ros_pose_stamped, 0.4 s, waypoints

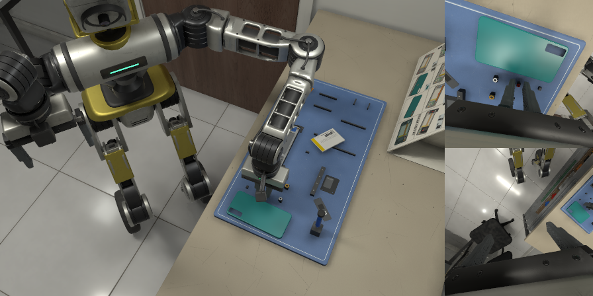R 359 -183 381, 0 0 -100, 0 100 0, 110. L 452 231 37, 0 0 -100, -74 -67 0, 17. Base. Camera 910 -45 1059, -52 19 -83, 40 92 -4
right_pose: {position: {x: 0.3589, y: -0.1834, z: 0.3813}, orientation: {x: 0.000, y: 1.000, z: -0.001, w: 0.001}}
right_gripper: {position: 0.1100}
left_pose: {position: {x: 0.4517, y: 0.2311, z: 0.0374}, orientation: {x: -0.915, y: 0.403, z: 0.002, w: 0.002}}
left_gripper: {position: 0.0170}
base: {forward: 0.0000, left: 0.0000, turn_left: 0.000}

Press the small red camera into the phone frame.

left_pose: {position: {x: 0.4517, y: 0.2311, z: 0.0323}, orientation: {x: -0.917, y: 0.400, z: 0.002, w: 0.002}}
base: {forward: -0.0001, left: 0.0000, turn_left: 0.000}
